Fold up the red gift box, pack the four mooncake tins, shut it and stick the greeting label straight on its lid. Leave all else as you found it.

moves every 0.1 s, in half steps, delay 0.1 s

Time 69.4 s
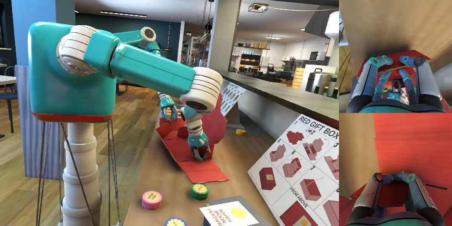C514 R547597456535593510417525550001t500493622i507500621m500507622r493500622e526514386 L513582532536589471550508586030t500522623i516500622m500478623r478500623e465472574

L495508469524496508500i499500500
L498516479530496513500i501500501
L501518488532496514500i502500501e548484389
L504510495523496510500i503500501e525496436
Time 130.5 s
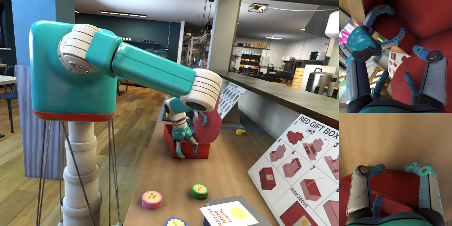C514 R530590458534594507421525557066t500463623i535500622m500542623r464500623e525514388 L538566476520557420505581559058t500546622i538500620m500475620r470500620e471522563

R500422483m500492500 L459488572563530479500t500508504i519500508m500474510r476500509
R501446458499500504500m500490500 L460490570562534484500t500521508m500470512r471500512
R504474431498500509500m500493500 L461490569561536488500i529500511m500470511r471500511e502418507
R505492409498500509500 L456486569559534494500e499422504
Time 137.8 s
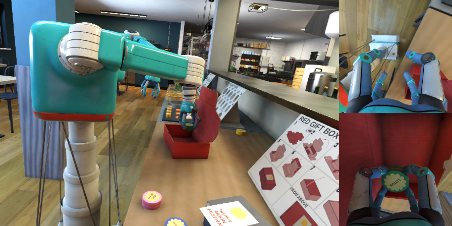C514 R533578497511599502418508556050t500469622i531500623m500532623r467500622e518507426 L478549539484599495547512588061t500538623i538500623m500463623r463500623e440475593

R504558501m499476491
R501546498m498476491
R500538497m498476491
R498522499m498476491
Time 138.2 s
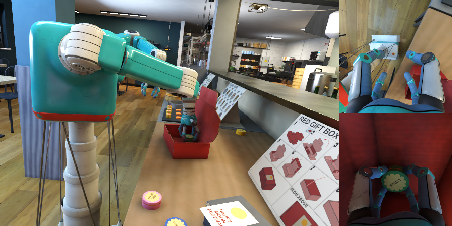C514 R535592498511599502418508556050t500469622i531500623m500532623r467500622e514516429 L478549539484599495547512588061t500538623i538500623m500463623r463500623e440475593

Rm498476491
Rm498476491
Ri479500492m498476491
R500498500t500512496i484500495m499482494r518500494
Rt500504499i494500499m499494499r506500499
Rt500499500i501500500m500501500r499500500
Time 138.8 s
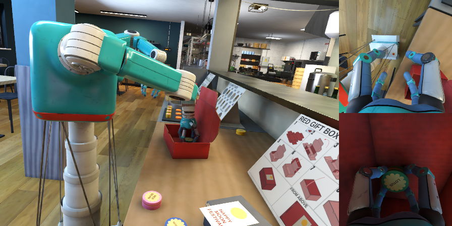C514 R535595498511599502418508556050t500469622i531500622m500532623r467500623e513518430 L478549539484599495547512588061t500538623i538500623m500463623r463500623e440475593

Rt500498500i502500500m500502500r498500500
Rt500497500i503500500m500503500r497500500
Rt500497500i503500500m500503500r497500500
Rt500497500
Ri503500500m500502500
Rt500498500i503500500
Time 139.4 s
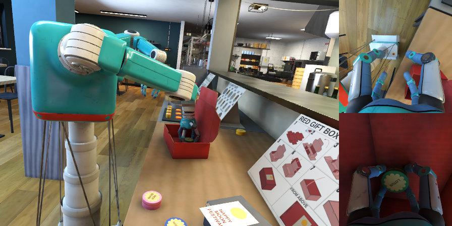C514 R535595498511599502418508556059t500464623i535500623m500537623r463500623e513518430 L478549539484599495547512588061t500538623i538500623m500463623r463500623e440475593

hold
Rm500501500
Rr499500500
R498492499
R498470499e510478497
R497444500t500499500e516462492
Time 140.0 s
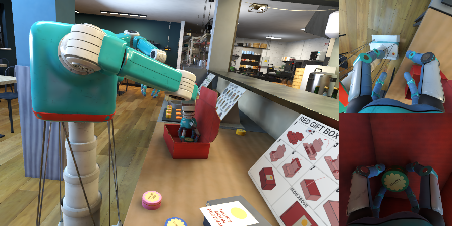C514 R535594498511599502418508556062t500463623i538500623m500538623r462500623e514518430 L478549539484599495547512588061t500538623i538500623m500463623r463500623e440475593

R491424498e521454486
R488414493e523450480
R487418480500500503500e525452469
R489432462498500506500
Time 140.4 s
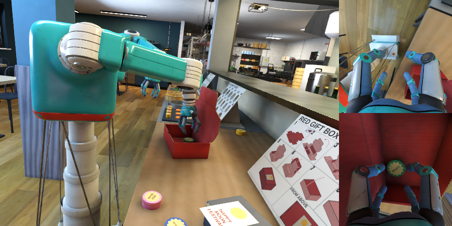C514 R534578497512599502418508556063t500462623i538500623m500538623r462500623e518508427 L478549539484599495547512588061t500538623i538500623m500463623r463500623e440475593

R493458432497500510500
R499482407498500513500
R503494392498500513500
R504496391496500515500
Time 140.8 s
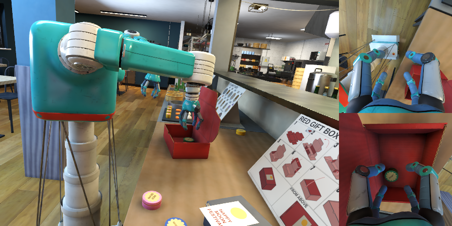C514 R533570481504600501417503556063t500462623i538500623m500538623r462500623e525502412 L478549539484599495547512588061t500538623i538500623m500463623r463500623e440475593

R503496392496500515500e511492401
R501498391498500513500e504492404
R497498390497500510500e497494400
R494498391497500510500e490494400
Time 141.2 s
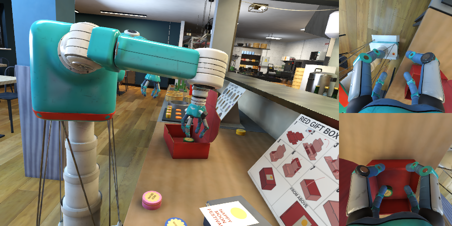C514 R534570456494600499417496556063t500462623i538500623m500538623r462500623e527501389 L478549539484599495547512588061t500538623i538500623m500463623r463500623e440474593

R491500391e484486404
R486502392499500504500
R481502391
R481502391
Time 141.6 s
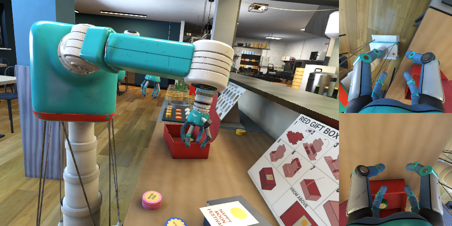C514 R531571432490599498418492556063t500462623i538500623m500538623r462500623e524499367 L478549539484599495547512588061t500538623i538500623m500463623r463500623e440475593

R480504393
R480504393
R480504393
R478502392
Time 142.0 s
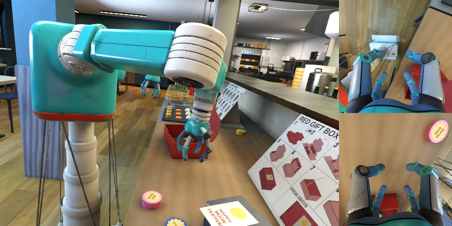C514 R527572408490599499418492556063t500462623i538500623m500538623r462500623e514495346 L478549539484599495547512588061t500538623i538500623m500463623r463500623e440475593

R478502392
R480504393
R480504393
R481504391
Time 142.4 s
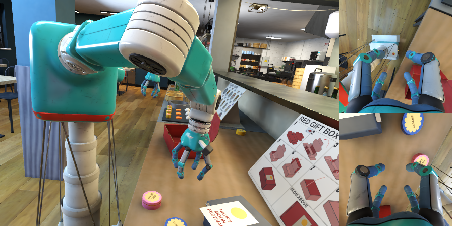C514 R523574384490599499418492556063t500462623i538500623m500538623r462500623e498489330 L478549539484599495547512588061t500538623i538500623m500463623r463500623e440475593

R480504393
R480502396
R482502410
R487502430497500500500
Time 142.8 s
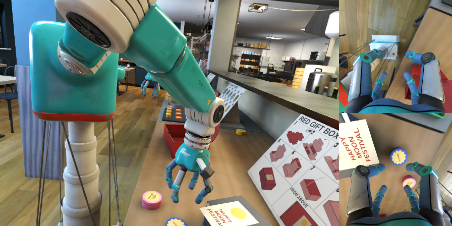C514 R519575361490599499418492556063t500462623i538500623m500538623r462500623e482481321 L478549539484599495547512588061t500538623i538500623m500463623r463500623e440475593

R493500462
hold
hold
hold
R498524506t500494500i506500500m500506500r494500500
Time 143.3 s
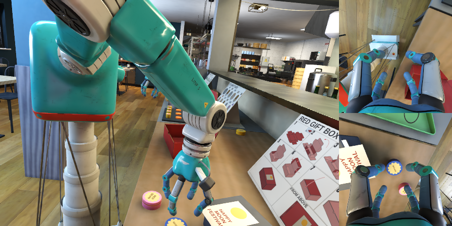C514 R518575354489599498418492556063t500462623i538500623m500538623r462500623e477478320 L478549539484599495547512588061t500538623i538500623m500463623r463500623e440475593

R497552508
R495566506
R495566506e534534511
R495558504
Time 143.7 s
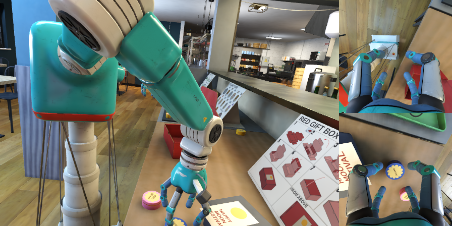C514 R517585356489599498418492556073t500457623i542500623m500543623r457500623e482484321 L478549539484599495547512588061t500538623i538500623m500463623r463500623e440475593

R494546501
R494526498
R498506499
hold
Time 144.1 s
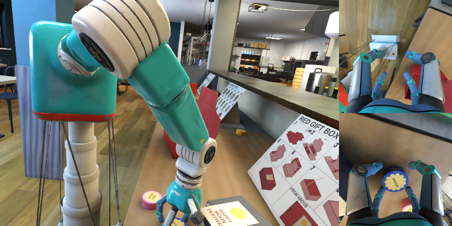C514 R516596356489599498418492556074t500456623i543500623m500543623r456500623e487489322 L478549539484599495547512588061t500538623i538500623m500463623r463500623e440475593

hold
Rt500504500i496500500m500496500r504500500
Rt500512500i488500500m500488500r512500500
hold
Rt500511500i488500500m500488500r512500500
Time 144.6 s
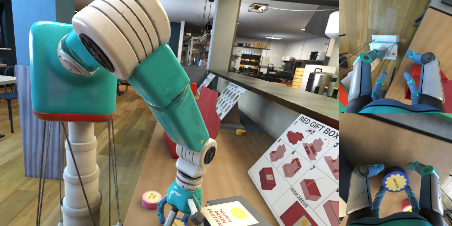C514 R517596356489599498418493556062t500463623i537500623m500538623r462500623e487489322 L478549539484599495547512588061t500538623i538500623m500463623r463500623e440475593

Rt500501500i498500500m500498500r502500500
Rt500504499i492500498m500492498r508500498
Rt500511496i483500494m500482494r518500494
Rt500515494i477500491m500477491r523500491
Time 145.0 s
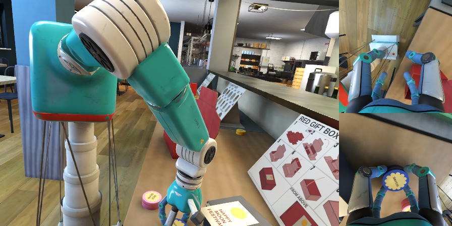C514 R517596356489599498418493556052t500467623i532500623m500533623r467500623e487489322 L478549539484599495547512588061t500538623i538500623m500463623r463500623e440475593

hold
Ri479500492
R500492500
R502468501
R505440504
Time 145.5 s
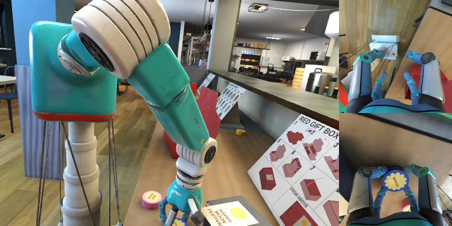C514 R517595356489599498418492556050t500469622i531500622m500531622r468500622e487489322 L478549539484599495547512588061t500538623i538500623m500463623r463500623e440475593

R510416510
R513404522
R514420548
R517448575502500501500
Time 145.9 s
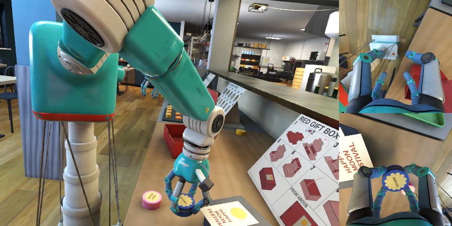C514 R519577360490599498418493556050t500469622i531500622m500531622r468500622e482481321 L478549539484599495547512588061t500538623i538500623m500463623r463500623e440475593

R520474594
R520488604
R517494608
R517496608e578530556
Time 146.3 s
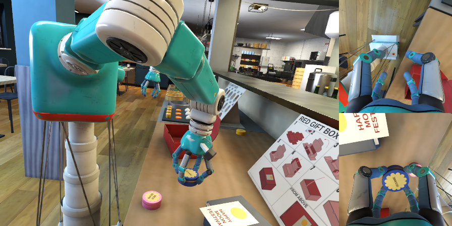C514 R523572381489599498417492556050t500469622i531500622m500531622r468500622e492485326 L478549539484599495547512588061t500538623i538500623m500463623r463500623e440475593

R517496608
R517496608
R517496608
R517494608
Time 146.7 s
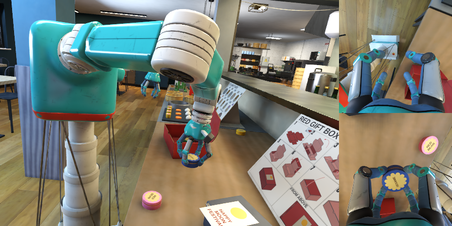C514 R527571405489599498418492556050t500469622i531500622m500531622r468500622e508492340 L478549539484599495547512588061t500538623i538500623m500463623r463500623e440475593

R516494606
R516494606501500498500e548518590
R516494606e541512593
R513496607e534514598
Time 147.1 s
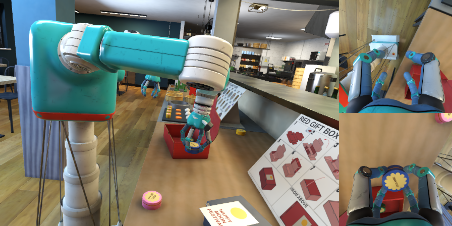C514 R531570429489599498418492556050t500469622i531500622m500531622r468500622e521498359 L478549539484599495547512588061t500538623i538500623m500463623r463500623e440474593

R507496608e528514600
R500496607
R493496607
R486494606
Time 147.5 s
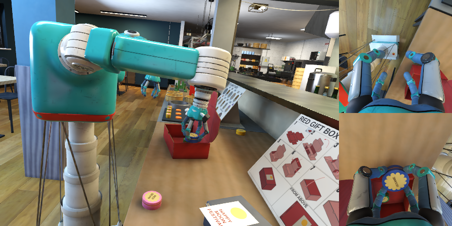C514 R532570453489599498418492556050t500469622i531500622m500531622r468500622e527501381 L478549539484599495547512588061t500538623i538500623m500463623r463500623e440475593

R478496606
R474496605
R472496604e482502601
R474498603
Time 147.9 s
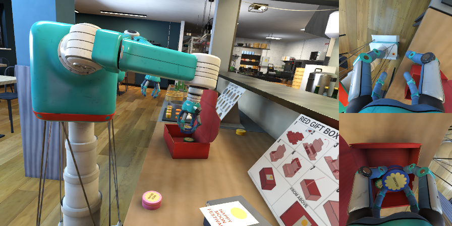C514 R527570476489599498418492556050t500469622i531500622m500531622r468500622e526504404 L478549539484599495547512588061t500538623i538500623m500463623r463500623e440475593

R473512590
R474530573501500498500
R476558542
R479578514
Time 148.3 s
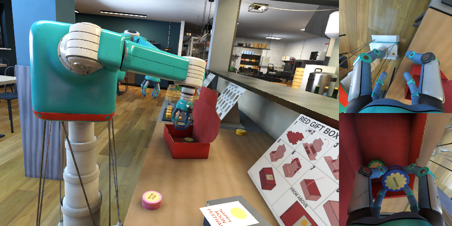C514 R522575495489599498418492556050t500469622i531500622m500531622r468500622e520506424 L478549539484599495547512588061t500538623i538500623m500463623r463500623e440475593

R487574500
R492558497
R496546499e488522509
R498540499
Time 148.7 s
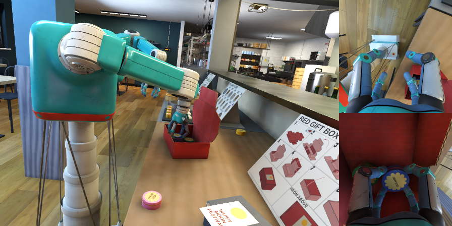C514 R519591495489599498418492556050t500469622i531500622m500531622r468500622e516516427 L478549539484599495547512588061t500538623i538500623m500463623r463500623e440475593

R498522499
hold
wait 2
R500498500
hold
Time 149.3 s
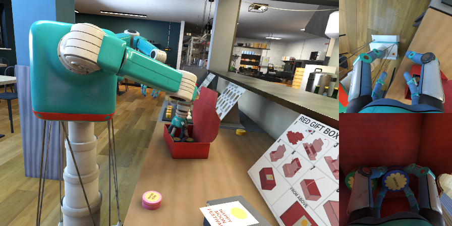C514 R519595496490599498418492556050t500469622i531500622m500531622r468500622e514518428 L478549539484599495547512588061t500538623i538500623m500463623r463500623e440475593

hold
R498498499
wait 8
Rt500510497i483499494m500483494r517499494
Rt500504499i493500498m500493498r507500498
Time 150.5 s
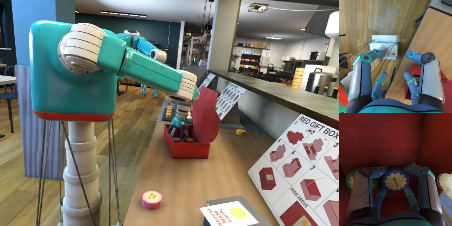C514 R519595495490599498418492556050t500469622i531500622m500532622r468500622e514518428 L478549539484599495547512588061t500538623i538500623m500463623r463500623e440475593

Rt500499500i501500500m500501500r499500500
Rt500498500i502500500m500502500r498500500
Rt500497500i503500500m500503500r497500500
Rt500497500
Ri502500500m500502500
Ri503500500m500503500r498500500
Rt500498501
Ri503500501r498500501
R499494502
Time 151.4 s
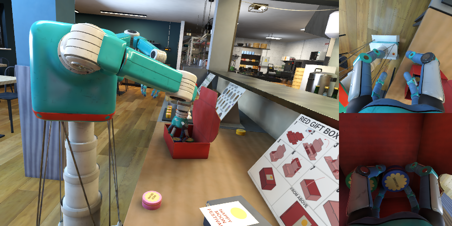C514 R519595495489599498418492556061t500463622i536500622m500537623r463500622e514519428 L478549539484599495547512588061t500538623i538500623m500463623r463500623e440475593

R498476499
R500454497t500499500
R506432499m500501501
R507418500
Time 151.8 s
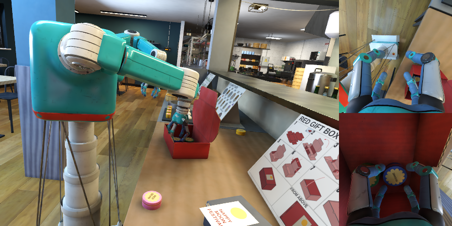C514 R520589495490599498418492556062t500462623i538500623m500537623r462500623e516516427 L478549539484599495547512588061t500538623i538500623m500463623r463500623e440475593

R512418491
R517428478499500502500
R521452451498500506500e525472453
R523476425500500507500e530482425
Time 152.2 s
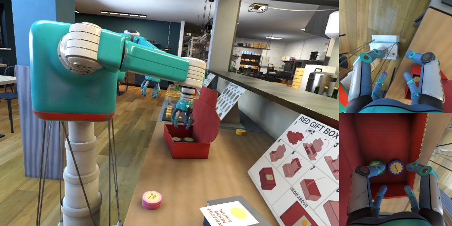C514 R523572492489599498418492556064t500462623i538500623m500539623r462500623e520507423 L478549539484599495547512588061t500538623i538500623m500463623r463500623e440475593

R523490405500500507500e530492413
R522494400497500508500e522498407
R522496400497500508500e515496409
R521498398498500509500e509498407
